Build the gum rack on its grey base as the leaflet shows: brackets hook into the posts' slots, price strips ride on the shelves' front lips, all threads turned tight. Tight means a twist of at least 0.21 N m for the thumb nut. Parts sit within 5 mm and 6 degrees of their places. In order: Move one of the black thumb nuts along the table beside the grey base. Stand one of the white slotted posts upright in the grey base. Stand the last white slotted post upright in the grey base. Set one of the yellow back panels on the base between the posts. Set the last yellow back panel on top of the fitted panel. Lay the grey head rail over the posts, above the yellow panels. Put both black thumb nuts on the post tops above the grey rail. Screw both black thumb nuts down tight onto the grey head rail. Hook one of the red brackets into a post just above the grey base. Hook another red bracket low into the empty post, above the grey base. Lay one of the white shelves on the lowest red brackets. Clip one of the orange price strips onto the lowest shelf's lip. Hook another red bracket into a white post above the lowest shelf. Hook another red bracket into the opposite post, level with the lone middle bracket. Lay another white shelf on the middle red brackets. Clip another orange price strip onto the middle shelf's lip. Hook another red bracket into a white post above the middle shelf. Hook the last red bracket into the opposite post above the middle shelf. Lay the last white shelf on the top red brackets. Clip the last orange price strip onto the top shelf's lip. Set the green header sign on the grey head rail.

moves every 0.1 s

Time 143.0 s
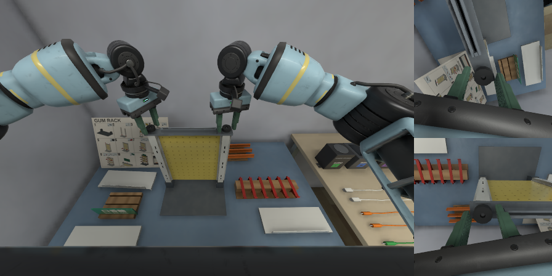C545 R516578342499600500403499477043e582541305 L450579343500600500450500413043e392536293 E500543

hold
hold
hold
R500500500500511500500 L500500500500512500500
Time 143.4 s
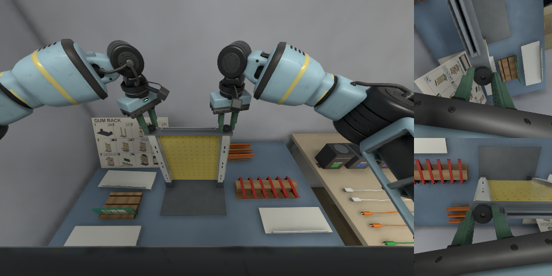C545 R516578342499600500403500477030e582541305 L450579343500600500450500413030e392536294 E500543

R500500500500532500495 L500500500500533500495
R500500500500547500500 L500500500500548500500e500500500
R500500500500551500500 L500500500500553500500
R500500500500551500500e500496499 L500500500500554500500
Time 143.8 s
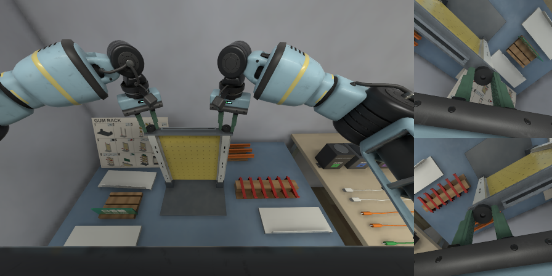C545 R516578342499600500407499536030e582541305 L450579342500600499409500459029e392536294 E500543

R500500500500551500500 L500500500500553500500
R500500500500552500500 L500500500500553500500
R500500500500552500500 L500500500500553500500
R500500500500552500500e500496500 L500500500500554500500
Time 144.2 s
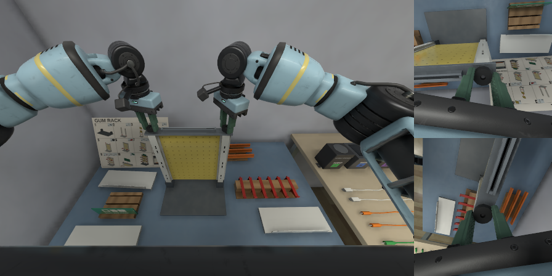C545 R517579343500600500458500591030e582540305 L450580343500600499407501537029e392538294 E500543

R500500500500552500500 L500500500500554500500
R500500500500551500500 L500500500500553500500
R500500501500552500500 L500500501500554500500
R500500501500552500500e500496500 L500500501500554500500e500499500
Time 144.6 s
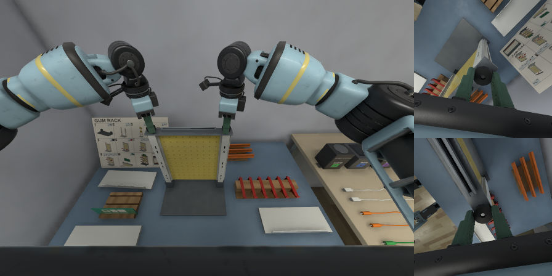C545 R517579343500600500534500594030e582540305 L450580343500600499462501593029e393540294 E500543

R500500500500552500500 L500500500500554500500
R500500500500552500500 L500500500500554500500
R500499500500552500500 L500499500500553500500
R500499500500551500500e500495499 L500499500500553500500
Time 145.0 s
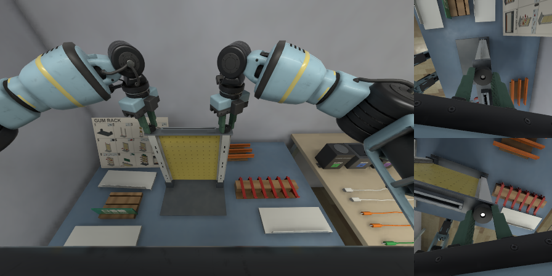C545 R516578342500600500590500543030e582538305 L450579343500600499540501591029e393540294 E500543

R500499500500551500500 L500499500500554500500
R500499500500552500500 L500499500500554500500
R500499500501552500500 L500499500500553500500
R500499500501552500500e501495499 L500499500500553500500
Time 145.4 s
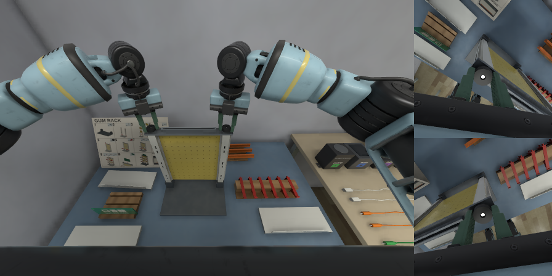C545 R516579343500600500595500468030e582538305 L450580343500600499594500534029e393541295 E500543

R500499500500552500500 L500499500500554500500
R500499500500551500500 L500499500500554500500
R500499500500551500500e501495499 L500499500500554500500
R500499500500552500500 L500499500500541500500
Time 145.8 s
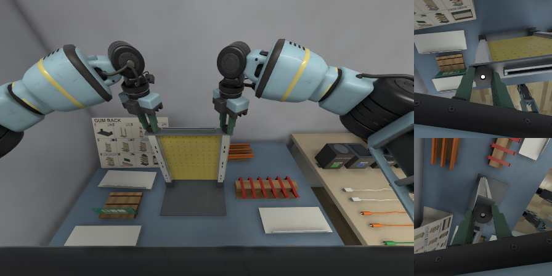C545 R516579343500600500545500411030e582535304 L450580343500600499590500456029e393542295 E500543

R500499500500552500500 L500499499500520500500
R500499499500540500500
R500499499500520500500 L500499500
hold
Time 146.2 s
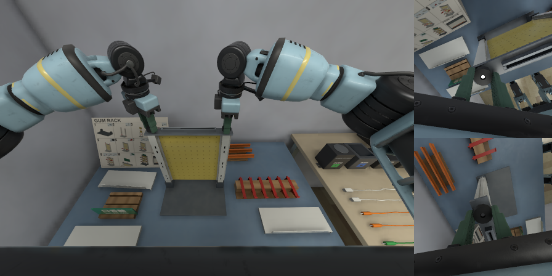C545 R516579342500600500491500400030e583535304 L450580343500600500580500441029e393542295 E500543

hold
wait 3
R500498500 L500498499
hold
R500498499
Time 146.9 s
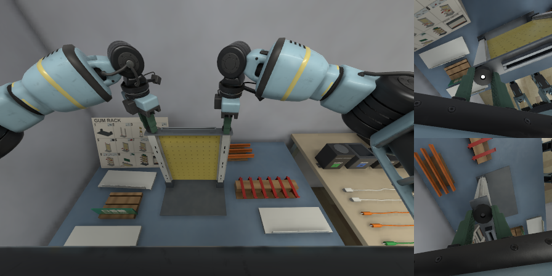C545 R516579342500600500491500400030e583535304 L450580342500600500581500441029e393542295 E500543

hold
hold
R501498500500500500513 L500498500500500500514
hold
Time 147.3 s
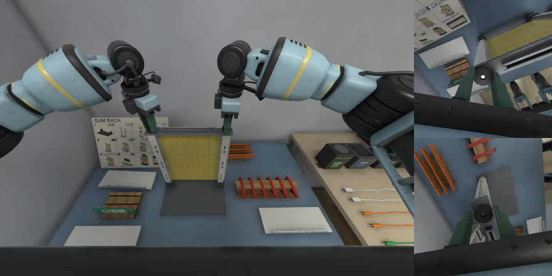C545 R516578343500600500491500400043e583535304 L450579343500600500581500441029e393542295 E500543

hold
hold
hold
hold
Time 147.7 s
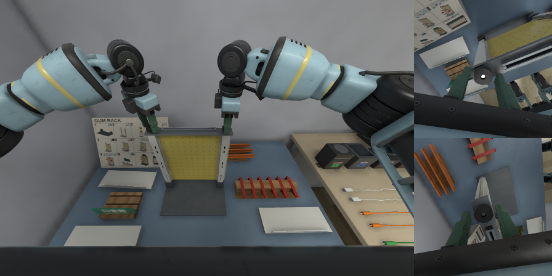C545 R517578343500600500490500400043e583535304 L450579343500600500581500441043e393542295 E500543

R500501500500496500500 L500501499500496500500
R499500500500478500500e500499500 L500501500500478500500e499496499
R500500500500459500500 L500500500500458500500
R500499499500451500500 L500499500500448500500
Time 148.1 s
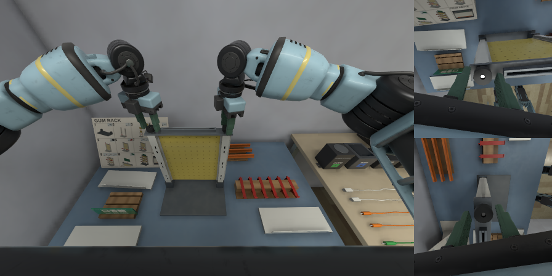C545 R516578343500600500531500405043e583535304 L450579343500600500598500479043e393541295 E500543

R500500499500449500500 L500500500500447500500
R500499500500448500500e500501500 L500500500500447500500
R500500500500448500500 L500500500500446500500
R500500500500448500500 L500499500500446500500
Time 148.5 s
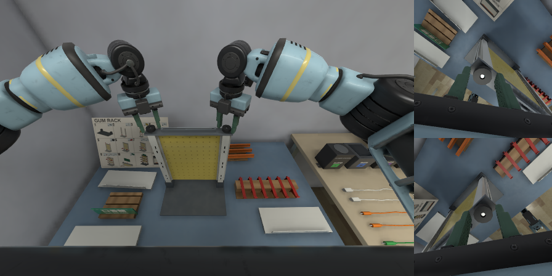C545 R516578342500600500589500454043e583536305 L450579343500600499583500556043e393541295 E500543

R500500500500448500500 L500500500500446500500
R500499500500448500500e499500500 L500500500500446500500e499495498
R500499500500448500500 L500500500500446500500
R500500500500448500500 L500499500501447500500
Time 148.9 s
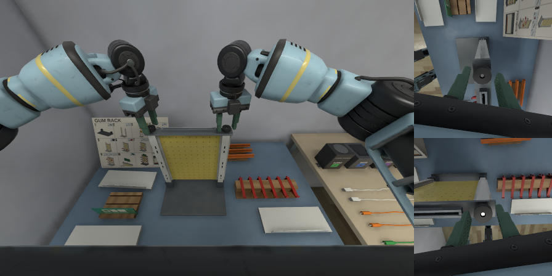C545 R516578343500600500596500530043e583538305 L450579343500600500517500599043e393539295 E500543

R500501500500448500500 L500501499500447500500
R500500500500448500500e500500501 L500500500500446500500
R500499500500448500500 L500499500500446500500
R500500500500449499500 L500500500500447500500e499496499
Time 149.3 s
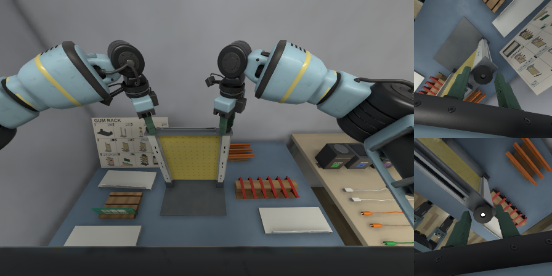C545 R516578342499600500547500588043e583538305 L450579342500600499441501581043e392539294 E500543

R500499500500448500500 L500499500500447500500
R500500500500448500500 L500499500500446500500
R500501501500449500500e500500500 L500500500500446500500
R500500500500449500500 L500500500501447500500
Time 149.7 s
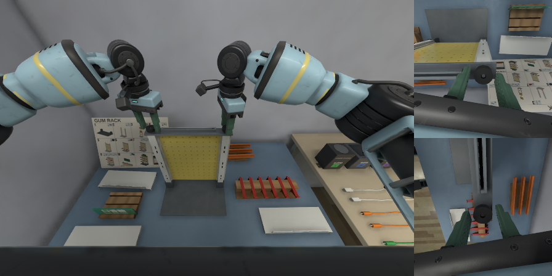C545 R516578342500600500472500596043e582539305 L450579343500600499401500513043e392537294 E500543

R500499500500448500500 L500500500501447500500
R500500500500448500500 L500500500500446500500
R500500500500448500500 L500500500500446500500e500494499
R500500500500448500500 L500500500500447500500
